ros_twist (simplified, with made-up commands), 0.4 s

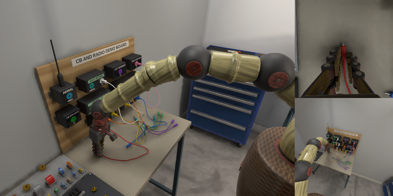R 772 367 23, 19 3 -98, 18 -98 0, 10. Camera 158 736 743, 55 -66 -52, -77 -64 1

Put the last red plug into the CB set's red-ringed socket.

twist: {linear: {x: 0.001, y: -0.001, z: 0.030}, angular: {x: 0.00, y: 0.00, z: 0.00}}
gripper: {position: 0.000}
